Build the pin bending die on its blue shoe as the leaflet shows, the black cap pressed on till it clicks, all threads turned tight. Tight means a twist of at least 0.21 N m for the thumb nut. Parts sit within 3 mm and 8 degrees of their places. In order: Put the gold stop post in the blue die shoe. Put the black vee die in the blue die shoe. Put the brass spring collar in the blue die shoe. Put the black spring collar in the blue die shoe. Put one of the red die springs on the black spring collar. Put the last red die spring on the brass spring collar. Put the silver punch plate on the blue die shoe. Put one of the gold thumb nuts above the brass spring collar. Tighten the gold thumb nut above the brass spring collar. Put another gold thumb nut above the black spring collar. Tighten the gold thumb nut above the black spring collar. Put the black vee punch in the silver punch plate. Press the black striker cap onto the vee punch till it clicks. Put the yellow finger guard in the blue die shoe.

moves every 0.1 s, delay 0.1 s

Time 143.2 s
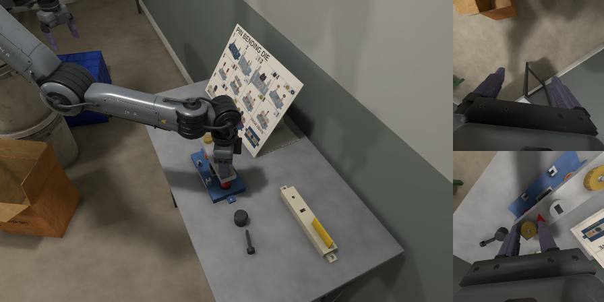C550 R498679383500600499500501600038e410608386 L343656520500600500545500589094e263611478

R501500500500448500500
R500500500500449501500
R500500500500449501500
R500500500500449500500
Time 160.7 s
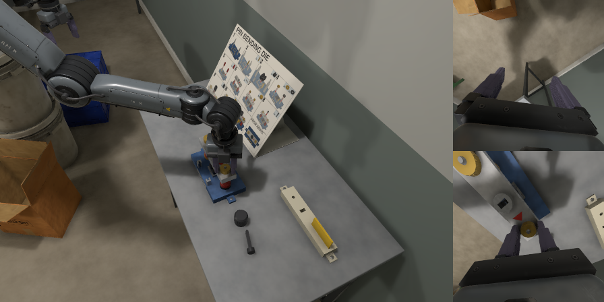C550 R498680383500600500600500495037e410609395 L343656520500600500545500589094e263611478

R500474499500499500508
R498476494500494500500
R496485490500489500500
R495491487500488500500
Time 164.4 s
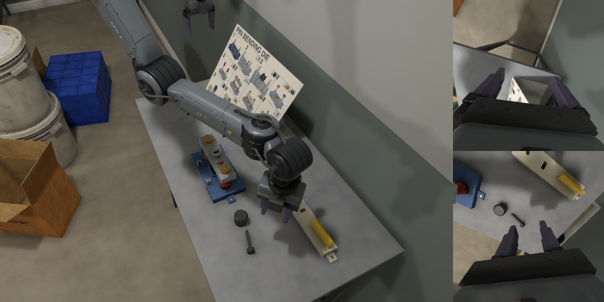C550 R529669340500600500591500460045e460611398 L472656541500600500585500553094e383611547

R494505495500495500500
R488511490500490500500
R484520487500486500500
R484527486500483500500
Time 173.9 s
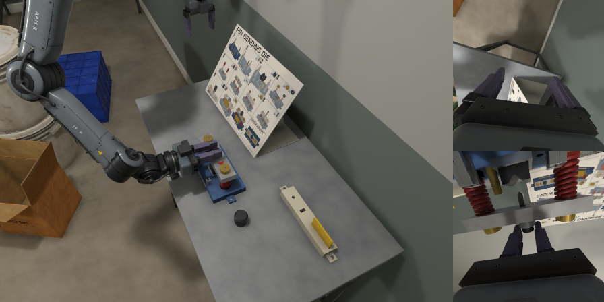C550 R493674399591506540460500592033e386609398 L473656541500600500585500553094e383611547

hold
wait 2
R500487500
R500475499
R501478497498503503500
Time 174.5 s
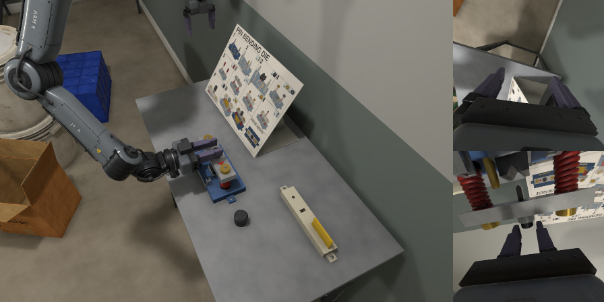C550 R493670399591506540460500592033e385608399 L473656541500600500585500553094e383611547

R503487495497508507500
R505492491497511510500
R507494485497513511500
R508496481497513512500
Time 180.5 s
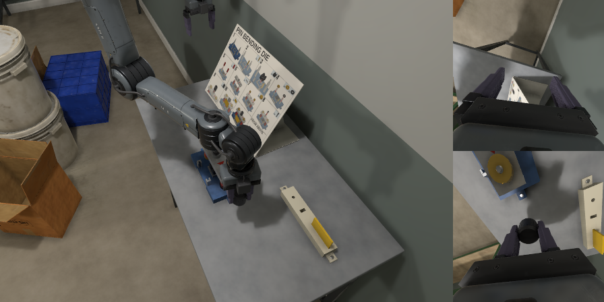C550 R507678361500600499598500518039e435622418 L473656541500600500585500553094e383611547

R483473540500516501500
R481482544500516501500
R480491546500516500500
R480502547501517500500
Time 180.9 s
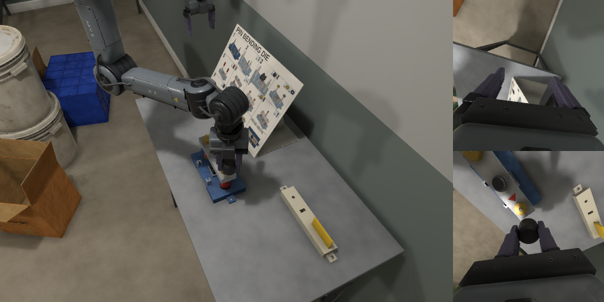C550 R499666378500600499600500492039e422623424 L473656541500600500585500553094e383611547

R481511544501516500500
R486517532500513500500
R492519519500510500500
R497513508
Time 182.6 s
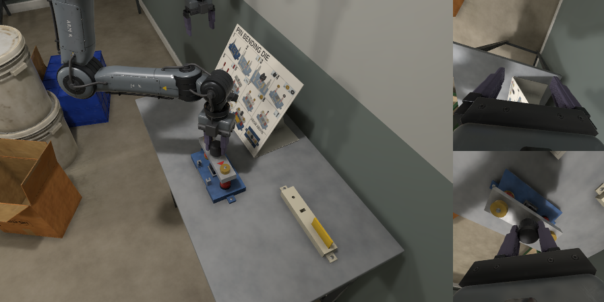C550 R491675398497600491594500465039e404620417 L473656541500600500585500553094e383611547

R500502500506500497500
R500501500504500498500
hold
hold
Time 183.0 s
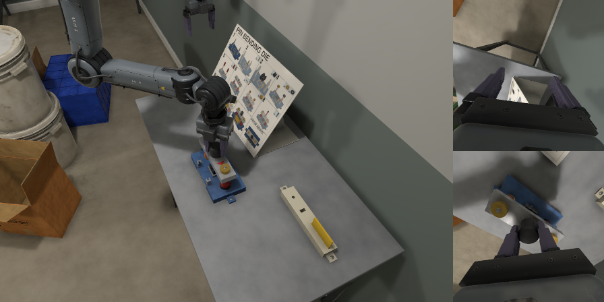C550 R491676398501600500594499465038e406621429 L473656541500600500585500553094e383611547

hold
R500503500
R500505500
R500505500
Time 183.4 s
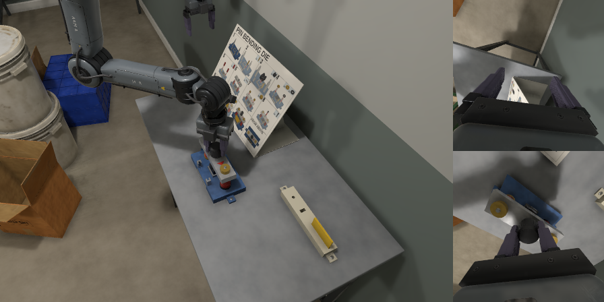C550 R491677398501600499594499465038e406621429 L473656541500600500585500553094e383611547

R500505500
R500505500
R500507500
hold
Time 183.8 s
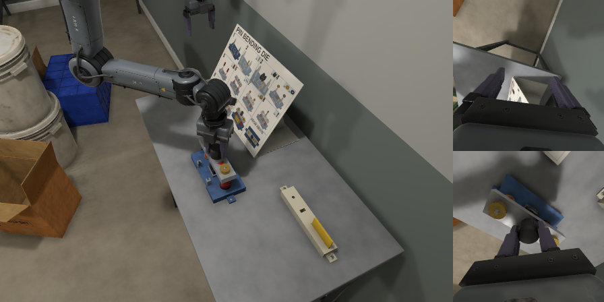C550 R491678398500600499594499465038e406621430 L473656541500600500585500553094e383611547

hold
R500504500
R500502500
R500499500
R500497500
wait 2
R500497500500500499511
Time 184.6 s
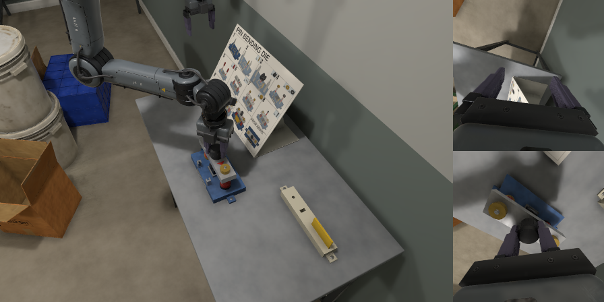C550 R491678398500600500594500465038e406621430 L473656541500600500585500553094e383611547

hold
hold
hold
hold
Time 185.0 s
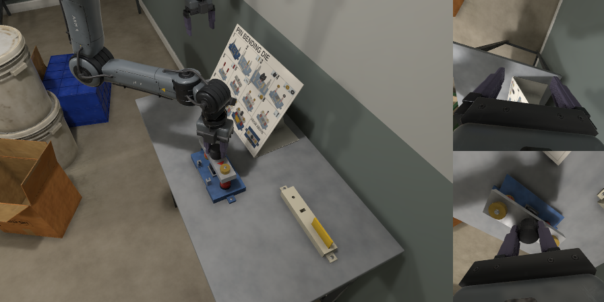C550 R491678398500600500594500465039e406621430 L473656541500600500585500553094e383611547

R500498500500500500500
hold
hold
R500487500
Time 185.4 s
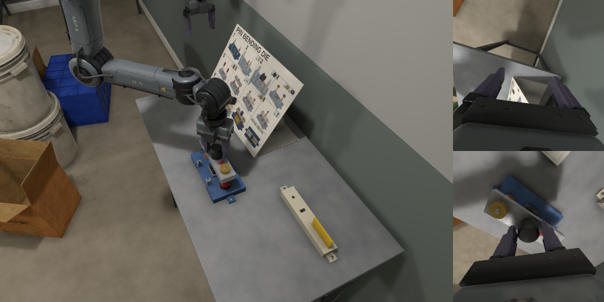C550 R491677398501600500594499465049e406621430 L473656541500600500585500553094e383611547

R501475499500499500479e500501496
R507475491498497501500
R516482483496494501500
R525490474495490502500
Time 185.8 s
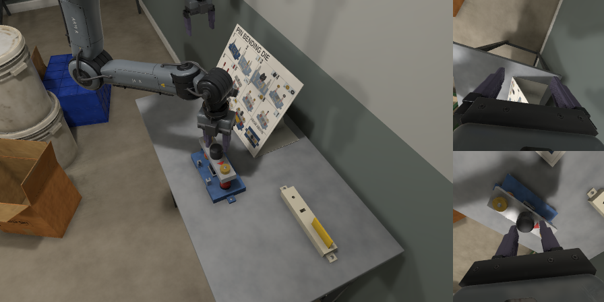C550 R493669396500600497595499468037e407622427 L472656541500600500585500553094e383611547

R530497470495489502500
R527501473495491501500
R519504480496493501500
R509504490
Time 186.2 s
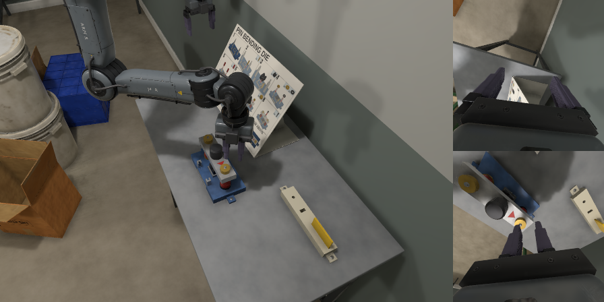C550 R505668384498599490598500482028e418623417 L473656541500600500585500553094e383611547

R503502497499499499500
hold
hold
hold
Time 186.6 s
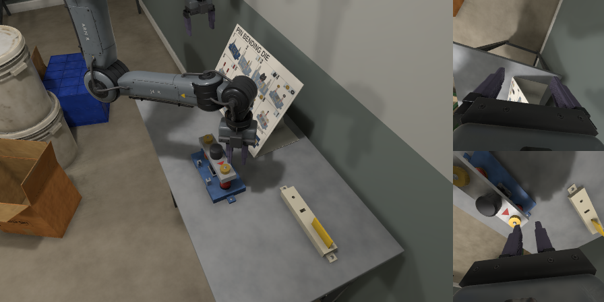C550 R506668382499599488599499484028e421623415 L472656541500600500585500553094e383611547

B508504500
B521510499
R504499502500500500500 B529513499
B527512499
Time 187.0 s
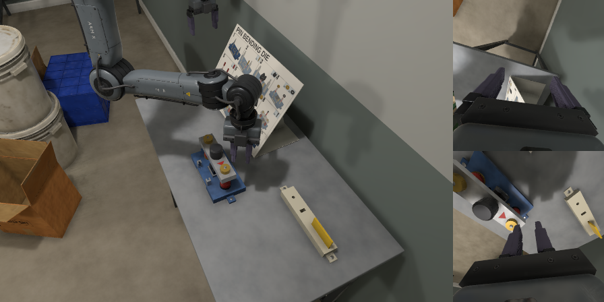C550 R511668385499599488599499484028e424623417 L478656544500600500585500553094e387611549

B515507499
hold
R496501499
hold
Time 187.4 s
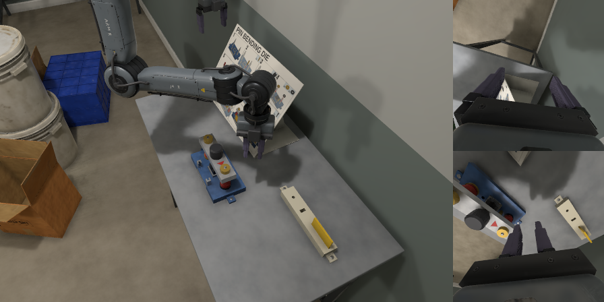C550 R517668387499599488599500484028e432623420 L484656546500600500585500552094e395611552

hold
hold
hold
R508490491498496500500
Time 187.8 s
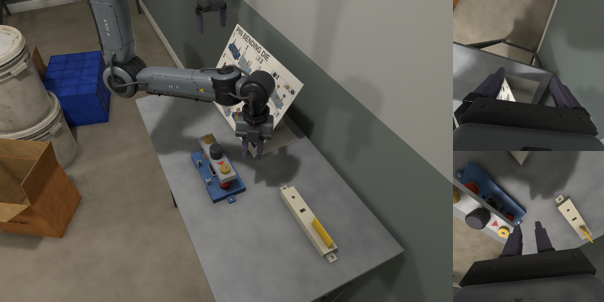C550 R517668387499599488599499484028e431623420 L484656546500600500585500552094e394611552

R518482481496492501500
R530484470494490501500
R537492464493489500500
R539499461493488500500
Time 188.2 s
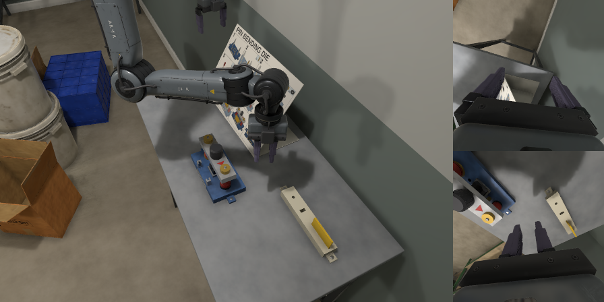C550 R527663377500598481600500496028e438622413 L484656546500600500585500552094e394611552

R539504460492488500500
R540508460492488499500
R539511461493487498500
R538516463493487498500
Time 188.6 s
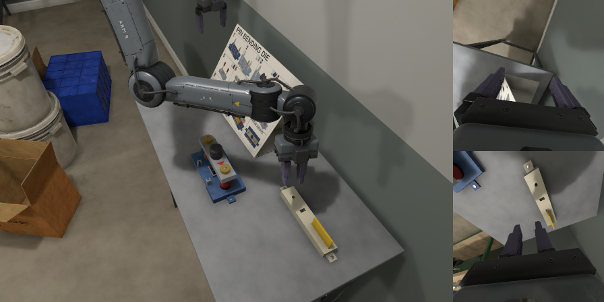C550 R544665359504595471599500514028e453617403 L484656546500600500585500552094e394611552

R537521464493488498500
R535527467493488497500
R531532472493487497500
R520533481494489497500
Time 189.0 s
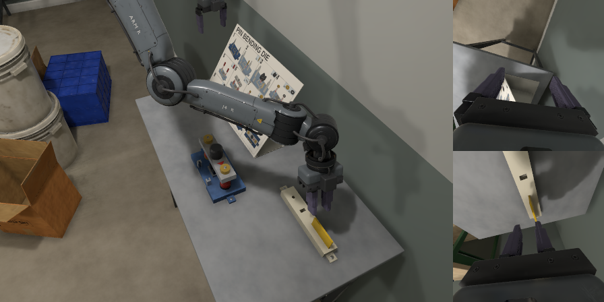C550 R560675344513592462595500532028e467610395 L484656546500600500585500552094e394611552

R511529489495492497500
R504518497
hold
hold
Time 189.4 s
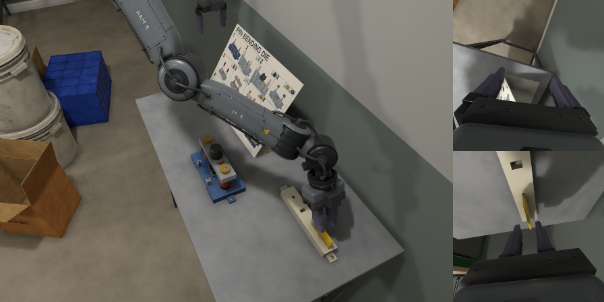C550 R564685340519589459591500541028e474605393 L484656546500600500585500552094e394611552

hold
hold
hold
R500511501
R501521501500500500483
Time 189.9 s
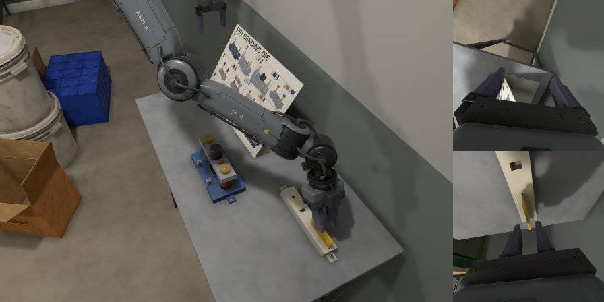C550 R564685340519589459591500541028e474605394 L484656546500600500585500552094e394611552

R501520501
R501513500
R500506499
R500502500
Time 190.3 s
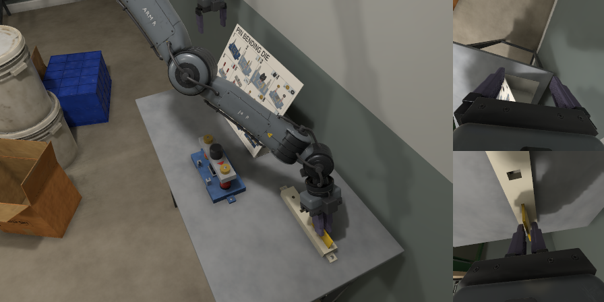C550 R564693340519589459591500541011e480602395 L484656546500600500585500552094e394611552

hold
R499500500500500500488
hold
R500500500
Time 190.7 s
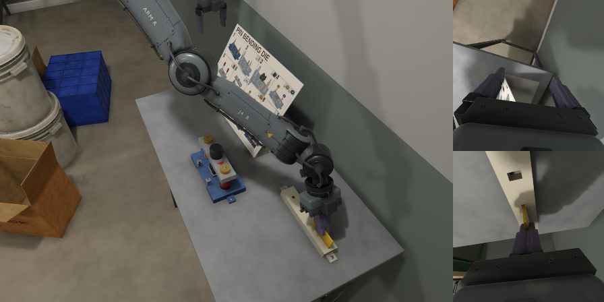C550 R564693340519589459591500541004e480602395 L484656546500600500585500552094e394611552

hold
hold
hold
R500489500
R499478501
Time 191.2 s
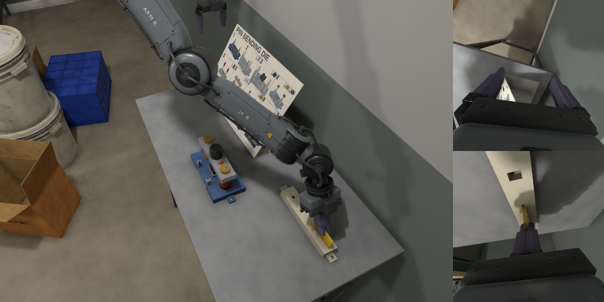C550 R564693340519589459591500541004e481602395 L484656546500600500585500552094e394611552

R494473504
R486471508e465515493
R475469514
R467468519
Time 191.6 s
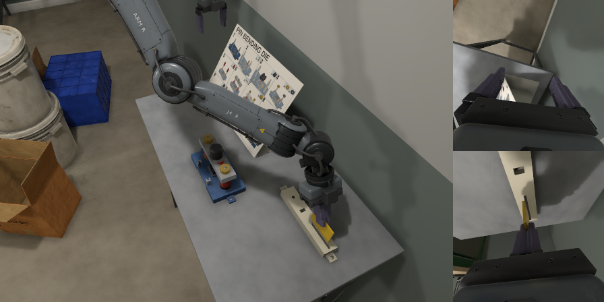C550 R561682342519589459591500541004e468608393 L484656546500600500585500552094e394611552

R464469522
R463471523
R462473524
R460475524
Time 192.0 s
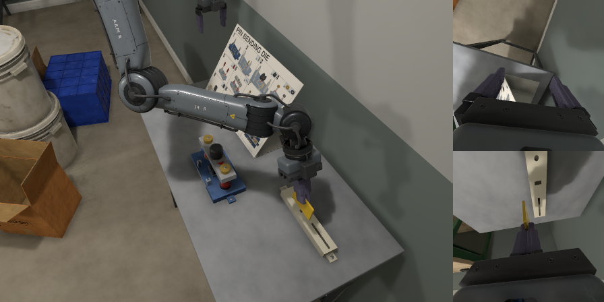C550 R546668351520589459591499542004e447615395 L484656546500600500585500552094e394611552

R459477525
R459479526
R458481526
R457483526
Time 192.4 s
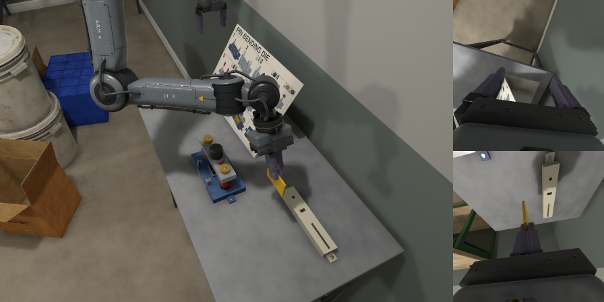C550 R528657363519589459591500542004e429617399 L484656546500600500585500552094e394611552

R456487527
R456491528
R456497528
R455503528e456472484
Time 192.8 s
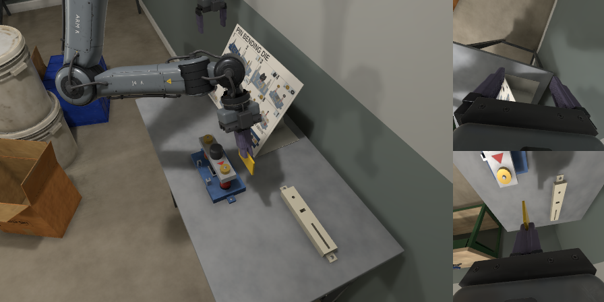C550 R509651374519589459591499542004e409613400 L484656546500600500585500552094e394611552

R457511527e463462469
R460520525e479453450
R466531522
R473540519
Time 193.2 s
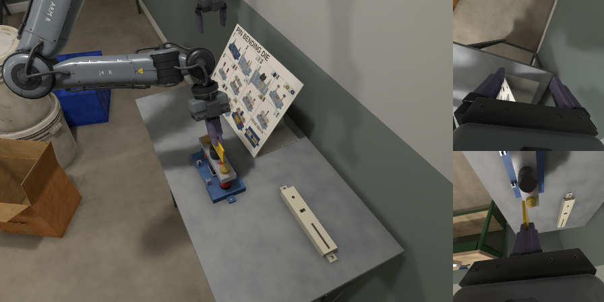C550 R491655386519589458591500541004e394596384 L484656546500600500585500552094e394611552

R481547513
R487549508
R491543505
R495533503
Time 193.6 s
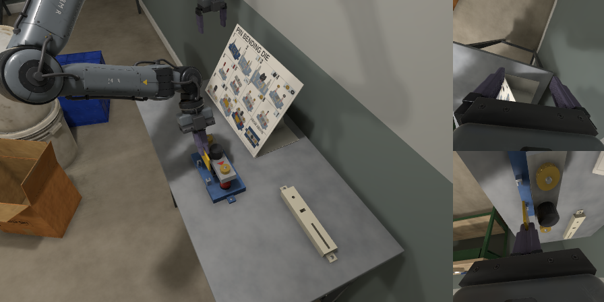C550 R482674392519589458591500541004e412583362 L484656546500600500585500552094e394611552

R498518501
hold
hold
hold
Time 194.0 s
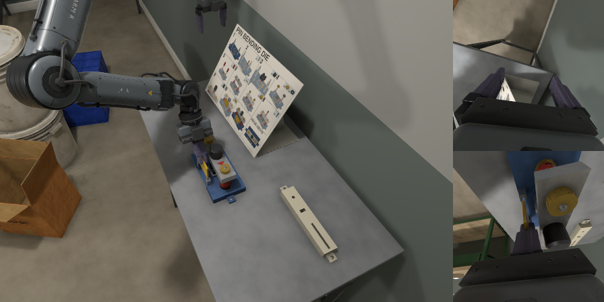C550 R480683393519589459591500541004e416585362 L484656546500600500585500552094e394611552

hold
R500501500
R500502501
R500502501
R500503500
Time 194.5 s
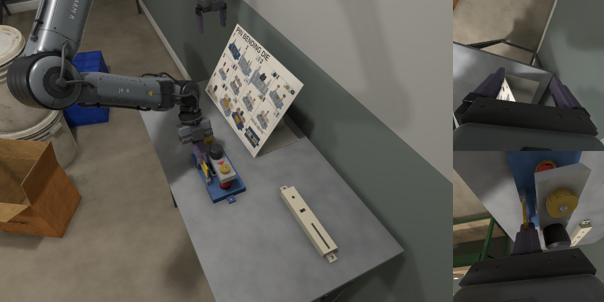C550 R480684393519589459591500541004e416585362 L484656546500600500585500552094e394611552

R500504500
R500505500
R500509500e503502501
R500513500e504504502
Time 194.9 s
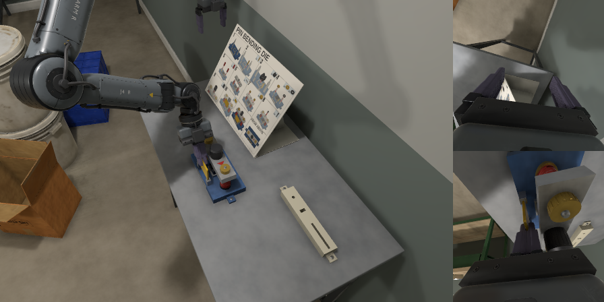C550 R480686393519589459591500541004e417586363 L484656546500600500585500552094e394611552

R500512500e503505503
R500509500e501504502
hold
R500501500
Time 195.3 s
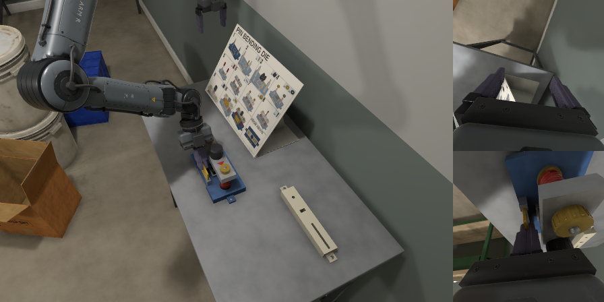C550 R480691393519589459591500541004e419588364 L484656546500600500585500552094e394611552

hold
hold
R500500500500500500510
R500500500500500500505
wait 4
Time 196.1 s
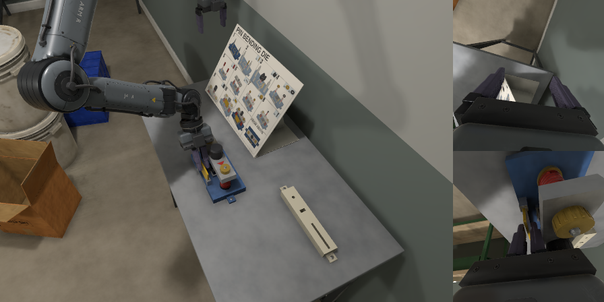C550 R480691393519589459591500541013e419588364 L484656546500600500585500552094e394611552

hold
hold
R500494500
R500484500
R500474500
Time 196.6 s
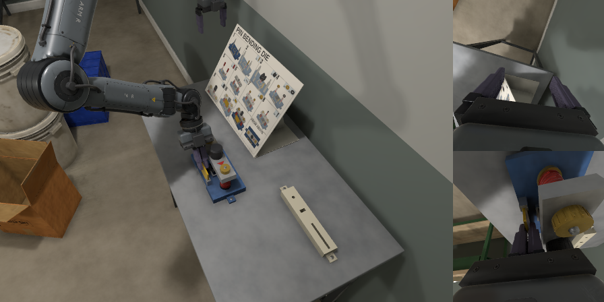C550 R480690393519589459591500541007e419588364 L484656546500600500585500552094e394611552

R500467500
R500462499
R501457498
R504456494501500500540
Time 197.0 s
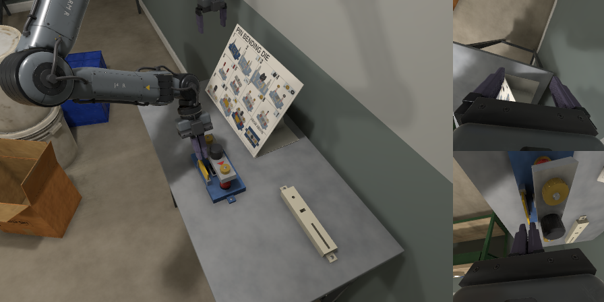C550 R480676393519589459591500541007e413582361 L484656546500600500585500552094e394611552

R509459485500500500540
R511468474499501500540
R515479467499500499540e465540573
R514488466499500500540e487542572
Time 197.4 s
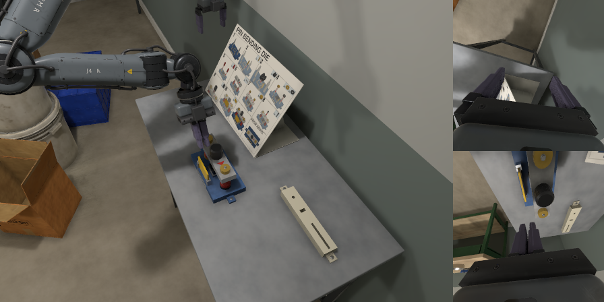C550 R484658387519589459591499541011e390589380 L484656546500600500585500552094e394611552

R513493470499500500534e505536558
R512496474e513527540
R507499484e510514519
Re504503503
